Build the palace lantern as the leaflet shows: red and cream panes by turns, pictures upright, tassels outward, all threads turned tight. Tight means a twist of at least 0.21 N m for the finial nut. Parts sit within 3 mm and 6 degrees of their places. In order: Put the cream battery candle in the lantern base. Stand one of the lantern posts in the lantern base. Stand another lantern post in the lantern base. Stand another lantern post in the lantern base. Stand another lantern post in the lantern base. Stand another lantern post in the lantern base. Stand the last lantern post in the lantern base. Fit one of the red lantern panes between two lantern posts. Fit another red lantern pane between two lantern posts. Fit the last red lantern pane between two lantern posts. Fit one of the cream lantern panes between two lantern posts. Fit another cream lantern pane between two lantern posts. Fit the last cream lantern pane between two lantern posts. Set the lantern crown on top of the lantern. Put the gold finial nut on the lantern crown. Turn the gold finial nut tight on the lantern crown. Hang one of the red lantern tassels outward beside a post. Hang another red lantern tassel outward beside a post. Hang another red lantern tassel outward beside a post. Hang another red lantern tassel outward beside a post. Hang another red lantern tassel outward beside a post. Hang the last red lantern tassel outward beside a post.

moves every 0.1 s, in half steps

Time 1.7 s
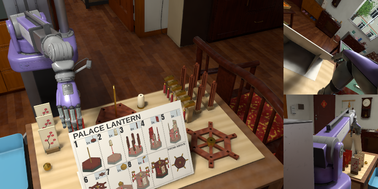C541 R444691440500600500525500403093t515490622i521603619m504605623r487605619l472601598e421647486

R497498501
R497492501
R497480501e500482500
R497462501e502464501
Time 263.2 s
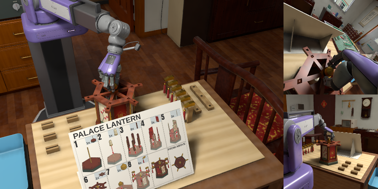C541 R472701497500600500461500408033t516524622i524572623m506572623r491531577l482531569e461652542

R496498500500504500500m500495500
Rt499504500i500496500m500495500
Rt499499500i500496500m500495500
Rm500495500
Ri500496500m501500500
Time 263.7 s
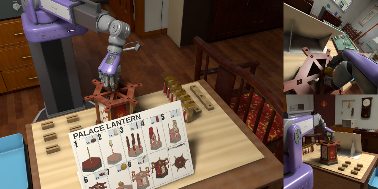C541 R471701497500600500460500409026t515525622i524566623m506566623r492531578l482532570e461652542

R498498502i500496500m500501500
Ri499496500
Rt501510498i499497499m500494498
R498498502500504500500t502522492i498490497m499487495r500499496l501499497
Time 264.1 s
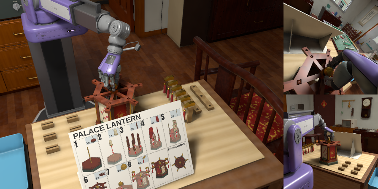C541 R471701497500600500460500409025t515525622i524565623m506567623r492531578l482532570e461652542

R498498502500514500500t504531487i498485495m499482493
R498498502500520500500t503529488i498484495r500499496l502499496
R496496500500522500500i497484495m500483493r500499496l502499496
R496496500500522500500t504528488r500499496
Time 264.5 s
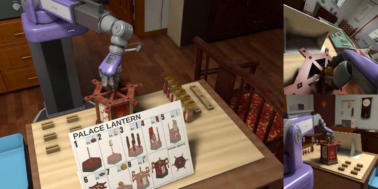C541 R471701497500600500449500414021t514528621i525564623m506565623r492530574l483531566e464652541

R496496502500522500500r500499496l501499496
R496496502500522500500t506531486i497484495m499482492r500499496l501499496
R496498502500524500500t508534484i497482495m498480491r500499496
R496498502500524500500t510538481i497480493m498477489r500499496l501500497
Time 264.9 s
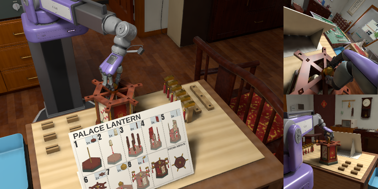C541 R472701497500600500436500423020t511528621i524563623m507565623r492529570l484530561e468652539

R496496502500524500500t511539479i496479493m498476488r500499496
R496496502500520500500r500499496l500501498
R496496502500514500500i495479492m504481490r500500496
R496496502500510500500
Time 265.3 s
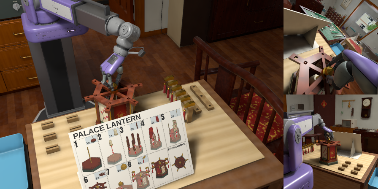C541 R471701498500600500427500432018t510530621i526563623m503562623r492528567l483530558e471652537

R496496500500508500500t513538479i494478492r500500497l500501499
R500498498500508500500
R500498498500508500500t513539478m495477488r499500497
R500498498500506498500
